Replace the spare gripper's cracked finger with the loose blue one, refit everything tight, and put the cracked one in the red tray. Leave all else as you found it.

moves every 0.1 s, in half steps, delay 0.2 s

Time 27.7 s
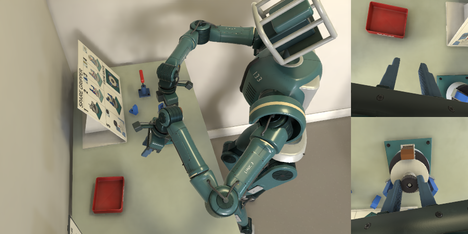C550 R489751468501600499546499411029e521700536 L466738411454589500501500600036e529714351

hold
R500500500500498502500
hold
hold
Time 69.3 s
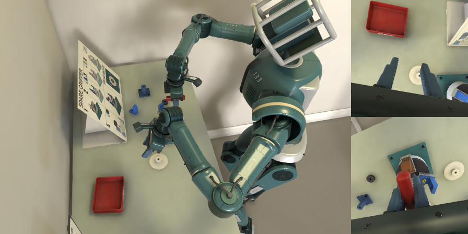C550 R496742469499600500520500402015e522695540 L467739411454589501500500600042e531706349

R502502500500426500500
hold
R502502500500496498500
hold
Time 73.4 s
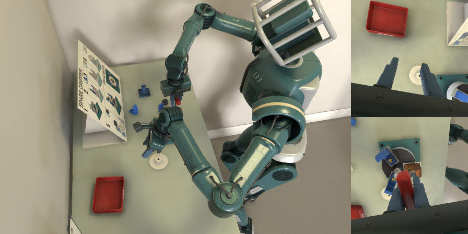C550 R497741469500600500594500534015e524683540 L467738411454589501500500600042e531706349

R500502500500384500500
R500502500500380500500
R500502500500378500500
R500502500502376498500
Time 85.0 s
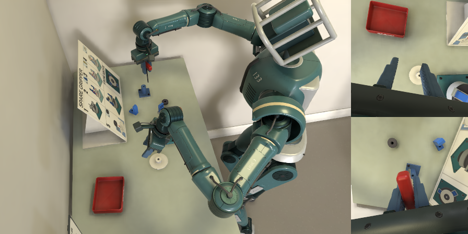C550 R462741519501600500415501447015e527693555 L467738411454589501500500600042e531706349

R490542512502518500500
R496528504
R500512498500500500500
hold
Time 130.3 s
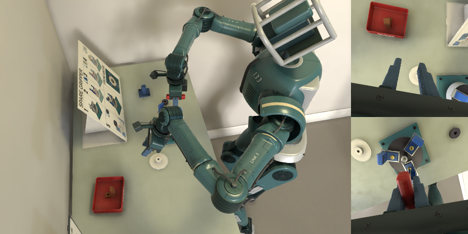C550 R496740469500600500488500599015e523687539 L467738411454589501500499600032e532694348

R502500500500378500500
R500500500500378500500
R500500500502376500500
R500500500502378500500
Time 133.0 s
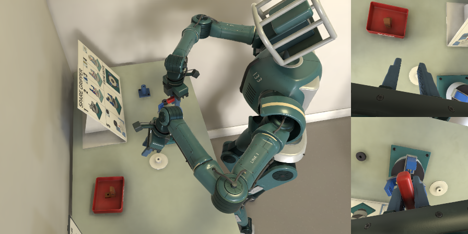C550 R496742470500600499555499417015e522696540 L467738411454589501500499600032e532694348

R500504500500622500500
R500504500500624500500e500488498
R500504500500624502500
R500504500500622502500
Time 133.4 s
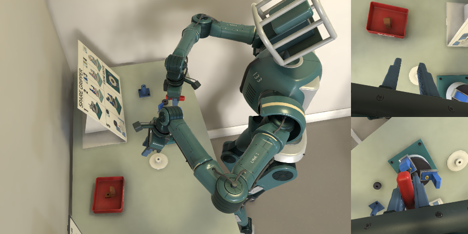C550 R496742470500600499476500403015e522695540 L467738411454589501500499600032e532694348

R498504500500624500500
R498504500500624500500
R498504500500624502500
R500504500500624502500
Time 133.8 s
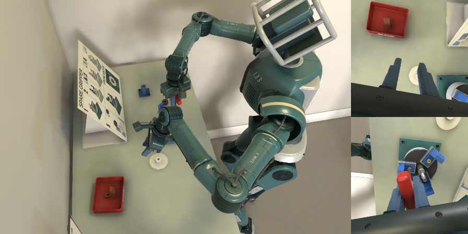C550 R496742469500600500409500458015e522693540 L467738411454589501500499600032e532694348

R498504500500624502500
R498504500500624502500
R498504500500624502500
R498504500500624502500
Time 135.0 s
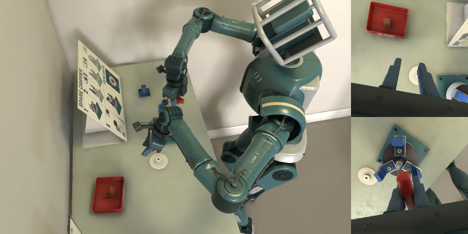C550 R496742469500600500562500579015e523687539 L467738411454589501500499600032e532694348

R498502500500616502500
R498502502500574500500
R498502502500528500500
hold
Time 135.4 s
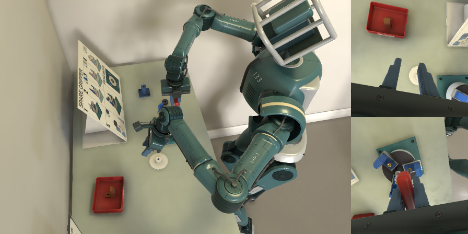C550 R496742469500600500600500507015e523684539 L467738411454589501500499600032e532694348

R498502500
hold
R498496500
R500488500500492502500
R500488500500450502500
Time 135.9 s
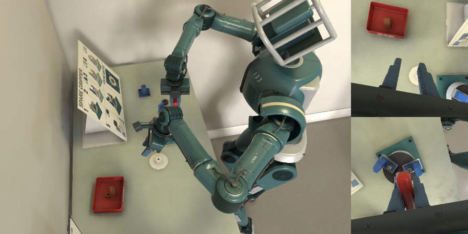C550 R496742469501600500600499502015e523684539 L467738411454589501500499600032e532694348

R500494498500406500500
R500500498502384500500
R500500498502378500500
R502500500500376500500
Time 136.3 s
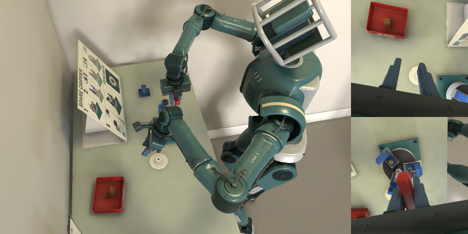C550 R496740469500600500593500536015e523685539 L467738411454589501500499600032e532694348

R502500500500378498500
R500500500500378500500
R500500498500378500500
R500500500500378500500
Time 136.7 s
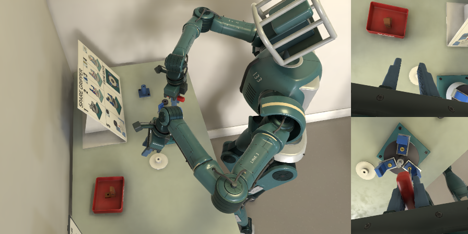C550 R496740469500600500531500595015e523687539 L467738411454589501500499600032e532694348

R500500500500378500500
R500500500500378500500
R502500500502378500500
R502500500502378500500
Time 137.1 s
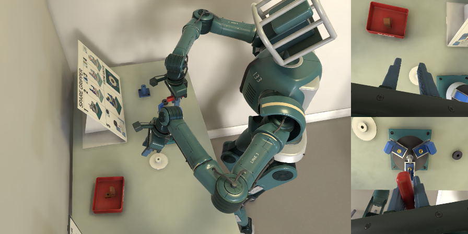C550 R496740469500600500447500585015e522690539 L467738411454589501500499600032e532694348

R502500500500376500500
R500500500500376498500
R500500500500378498500
R500500500500378500500
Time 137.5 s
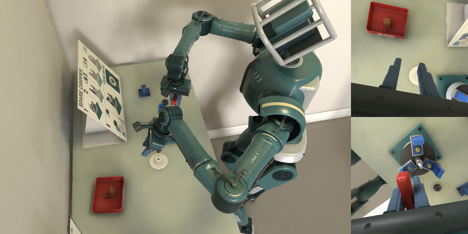C550 R496740469499600500401499512015e522692539 L467738411454589501500499600032e532694348

R500500500500378500500
R500500502502378500500
R500500500502376500500
R500500500500376500500
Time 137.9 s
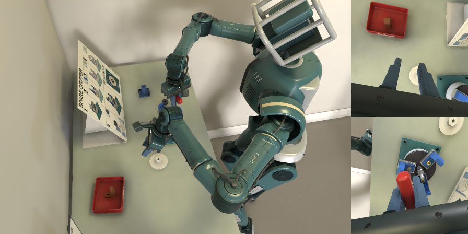C550 R496740469500600499428499430015e522693540 L467738411454589501500499600032e532694348

R500500500500376498500
R500500502500380498500
R500500500500386500500
R500500500500428500500
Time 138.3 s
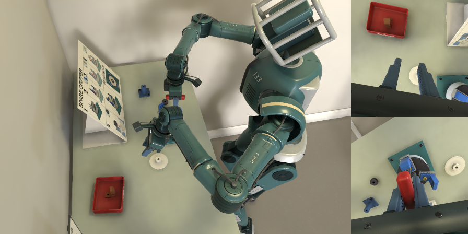C550 R496740469500600500509500400015e522695540 L467738411454589501500499600032e532694348

R500502500502472500500
hold
hold
R500498500500500500500
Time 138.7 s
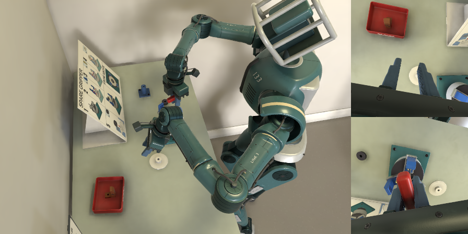C550 R496740469500600500560500420015e522695539 L467738411454589501500499600032e532694348

hold
R500500500
R498502500
R498504500
R498508500
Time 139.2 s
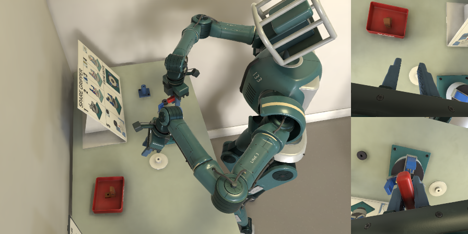C550 R496740469500600500560500420015e522695539 L467738411454589501500499600032e532694348

R500510500498508500500
R500508500498548502500
R500504500500594502500
R498504500500618500500
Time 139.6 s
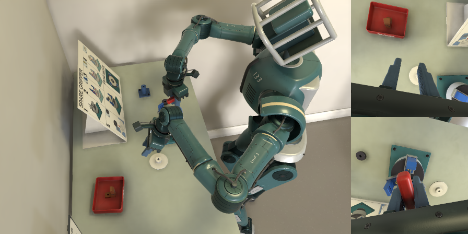C550 R496742469501600500558500419015e522696539 L467738411454589501500499600032e532694348

R498504500500622500500
R498504500500624502500
R498504500500624502500
R498504502498624502500
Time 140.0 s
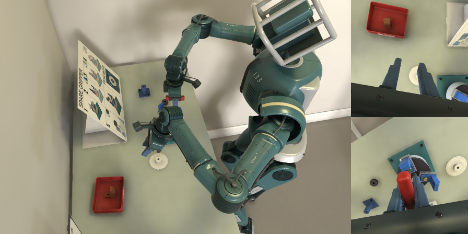C550 R496742469500600500487500401015e522695539 L467738411454589501500499600032e532694348

R498504502498624502500
R498504500500624502500
R498504500500624502500
R498504500500624502500
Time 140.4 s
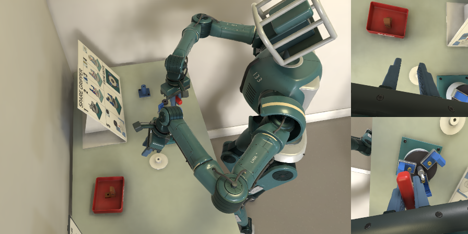C550 R496742470500600499415500448015e522695540 L467738411454589501500499600032e532694348

R498504502500624502500e502486502
R498504500500624502500
R498504500500624502500
R498504500500624502500
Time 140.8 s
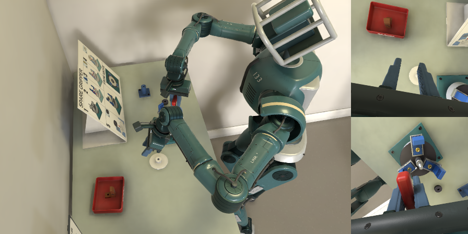C550 R496742469500600500406500533015e522693540 L467738411454589501500499600032e532694348

R498504502500624502500
R498504502500624500500
R498504502500624500500
R498504500500624502500
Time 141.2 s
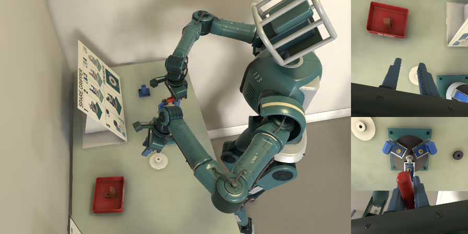C550 R496742469500600500467500594015e522691540 L467738411454589501500499600032e532694348

R498504500502624502500
R498504500500624502500
R498504500500624500500
R498504502500624500500
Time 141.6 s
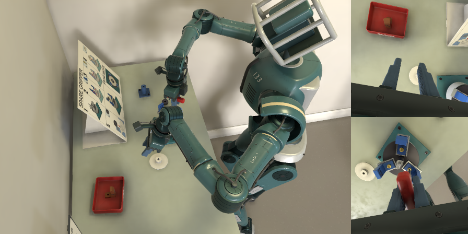C550 R496742469500600500553500585015e522689539 L467738411454589501500499600032e532694348

R498504500500616502500
R498504500500574502500
R498504500500528502500
R498504500500506500500
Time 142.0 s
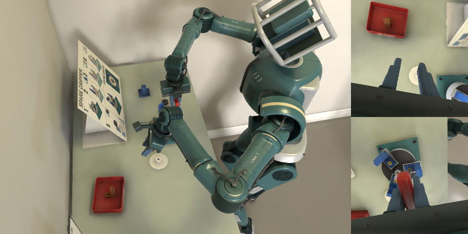C550 R496742469501600500599499515015e523687539 L467738411454589501500499600032e532694348

hold
hold
R500496500
R500490500500492502500
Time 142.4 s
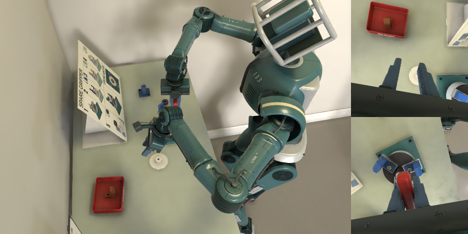C550 R496742469501600500600499502015e523687539 L467738411454589501500499600032e532694348

R500488500500450500500
R500494500500406500500
R500500500500384500500
R500500500500380500500
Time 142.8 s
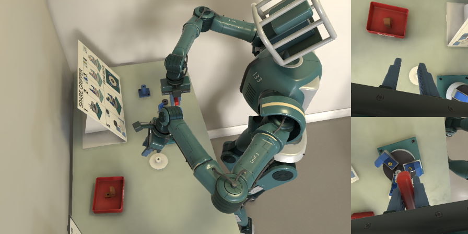C550 R496741469501600500597499526015e523686539 L467738411454589501500499600032e532694348

R500500500502378500500
R502500500502378500500
R502500500500378500500
R500500500500378500500
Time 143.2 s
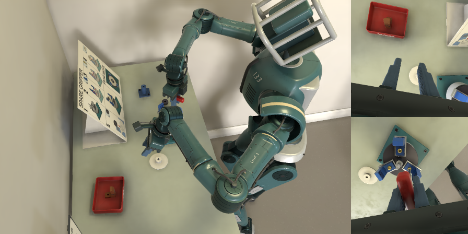C550 R496741469500600501542499591015e522689539 L467738411454589501500499600032e532694348

R500500500500378500500
R500500500500376498500
R500500500500378500500
R500500500500378500500
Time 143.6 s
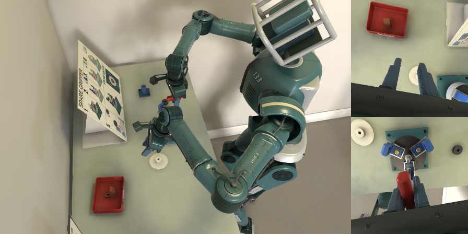C550 R496741469500600500456500590015e522691540 L467738411454589501500499600032e532694348

R500500500502378500500
R500500500502378500500
R500500500500378500500
R500500500500378498500
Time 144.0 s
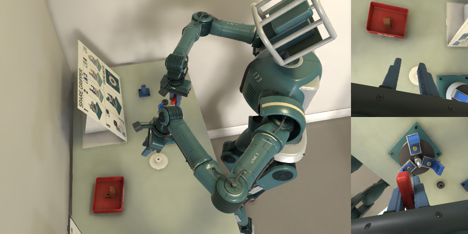C550 R496741469499600500403499522015e522692540 L467738411454589501500499600032e532694348

R500500500500378498500
R500500498500378500500
R500500500500378500500
R500500500502378500500
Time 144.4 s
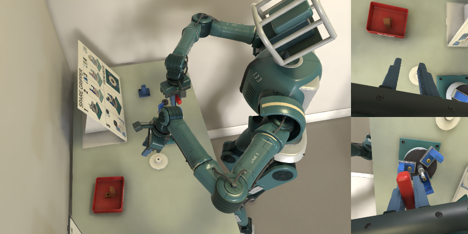C550 R496741469500600500421500439015e522694540 L467738411454589501500499600032e532694348

R500500500502378500500
R500500500500376500500
R500500500500376498500
R500500500500386498500
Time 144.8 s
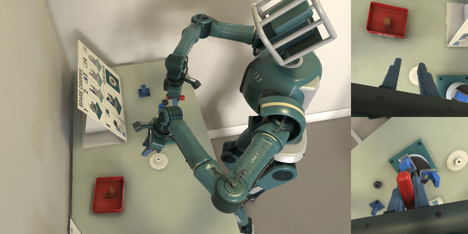C550 R496741469500600500498500400015e522695539 L467738411454589501500499600032e532694348

R500500498500428500500
R500500500500472500500
hold
hold
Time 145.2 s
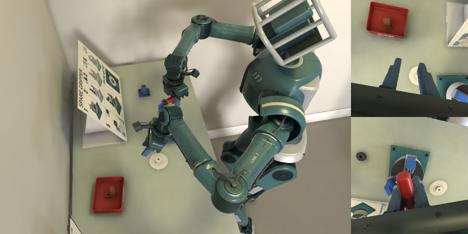C550 R496741469500600499559499420015e522696539 L467738411454589501500499600032e532694348

R500500500500500500500
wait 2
R498502500
R498504502
R500508502
R500510500500508502500
R500508500500548502500
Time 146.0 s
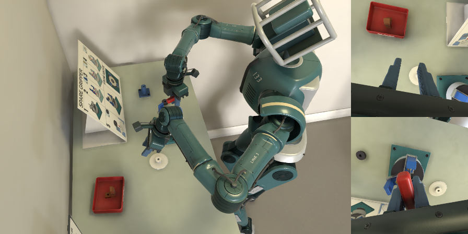C550 R496741469501600500560499420015e522696539 L467738411454589501500499600032e532694348

R500504500500594500500
R498504500500618500500
R500504500500624500500
R500504500500622500500
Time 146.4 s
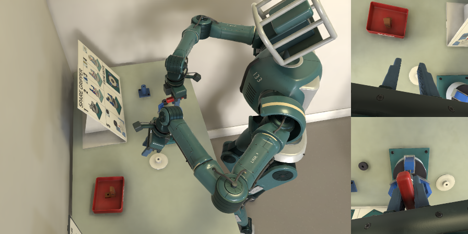C550 R496742469500600499530499405015e522696540 L467738411454589501500499600032e532694348

R500504500500624502500
R500504500500624500500
R500504500500624500500
R500504500500622500500
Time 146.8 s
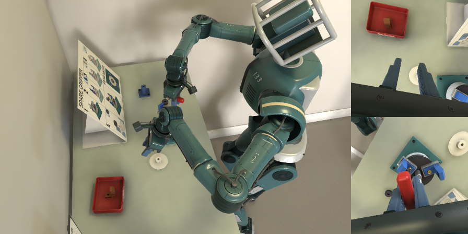C550 R496742469500600500445500416015e522696540 L467738411454589501500499600032e532694348

R500504500500622502500
R500504500500624502500
R500504500500624502500
R498504500500624500500
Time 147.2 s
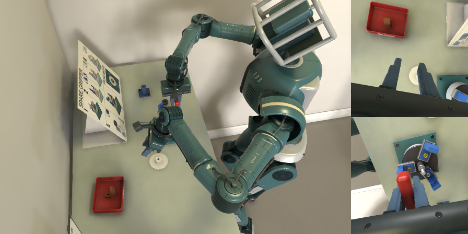C550 R496742469500600500401500490015e522695540 L467738411454589501500499600032e532694348

R498504500500624500500
R498504500500624502500
R498504500500624502500
R498504500500626502500
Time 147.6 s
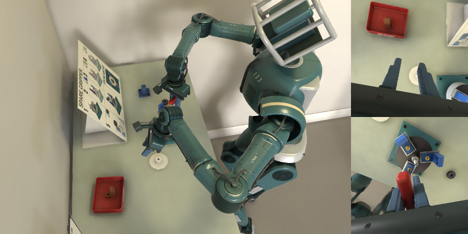C550 R496742469500600500429500571015e522694539 L467738411454589501500499600032e532694348

R498504500500626500500
R498504500500624502500
R498504500500622502500
R498504500500624502500
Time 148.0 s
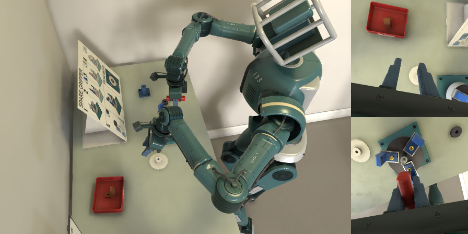C550 R496742469500600500511500599015e522693539 L467738411454589501500499600032e532694348

R498504500500624500500
R498504500500626502500
R498504500500616502500
R498504500500576502500
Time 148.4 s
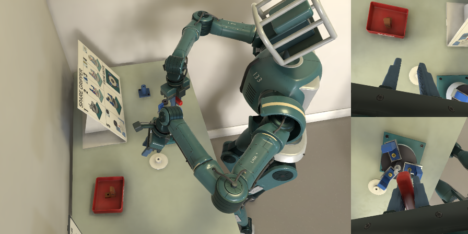C550 R496742469501600500584499554015e522691539 L467738411454589501500499600032e532694348

hold
hold
hold
R498496500
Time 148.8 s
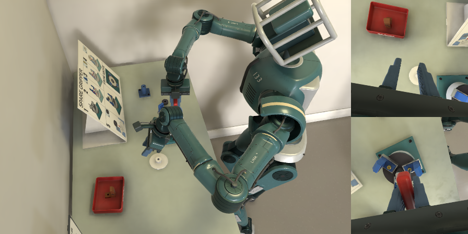C550 R496742469501600500600499502015e522690539 L467738411454589501500499600032e532694348

R500490500500492500500
R500488500500452500500
R500494498500406500500
R500500498500384500500
R500500500500378500500
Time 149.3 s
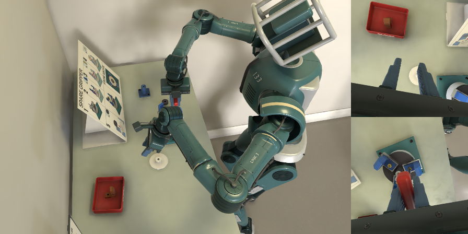C550 R496741469500600500599499516015e522690539 L467738411454589501500499600032e532694348

R502500500500378500500
R502500500500378500500
R500500500500378500500
R500500500502378500500
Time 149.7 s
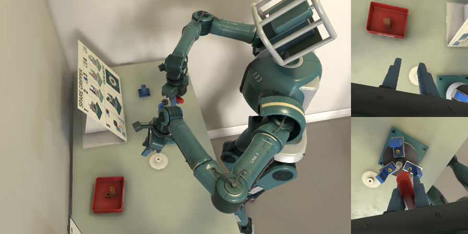C550 R496741469500600500552500586015e522691539 L467738411454589501500499600032e532694348

R500500500502378500500
R502500500500378498500
R502500500500376498500
R500500500500376500500
